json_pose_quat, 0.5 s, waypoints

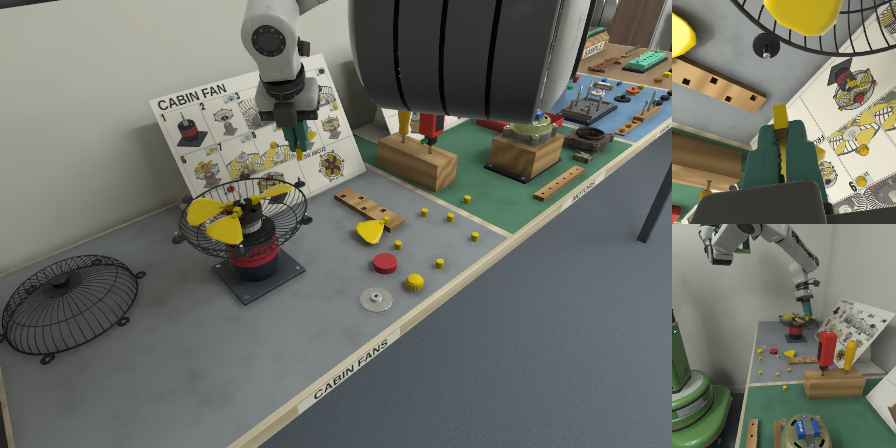R 781 -159 203, 25 -25 -94, 71 71 0, 9. Base. Camera 175 215 531, 65 -48 -59, -63 -78 -7
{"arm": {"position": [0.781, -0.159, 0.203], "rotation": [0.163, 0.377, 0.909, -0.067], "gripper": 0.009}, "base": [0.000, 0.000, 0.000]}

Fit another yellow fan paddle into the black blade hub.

{"arm": {"position": [0.775, -0.034, 0.223], "rotation": [0.171, 0.175, 0.969, -0.033], "gripper": 0.000}}
